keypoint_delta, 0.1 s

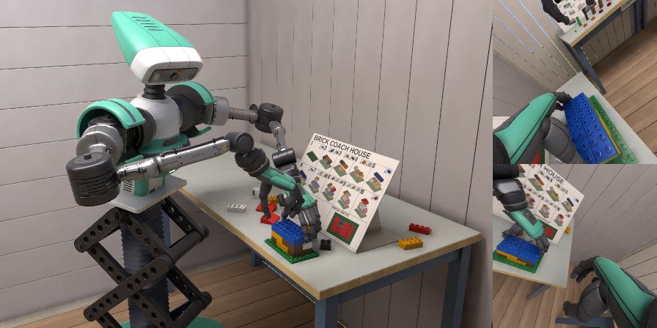R 78 465 1086, 1 100 0, 97 -1 23, 44, tips 15 17 124, 24 77 125, 6 77 125, -10 40 66, -22 39 60. L 140 605 1282, -3 100 -2, -46 0 89, 96, tips 13 23 117, 22 -115 119, 5 -115 121, -12 -109 120, -28 -106 101. Base. Camera 1426, 0 30 96, 100 1 0

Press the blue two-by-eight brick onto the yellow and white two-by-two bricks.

R500500500496500499505500501t500500500i500500500r500500499l500499500 L500508501500500500500501500t499477506i498528507m501512503l500499500 B500500500
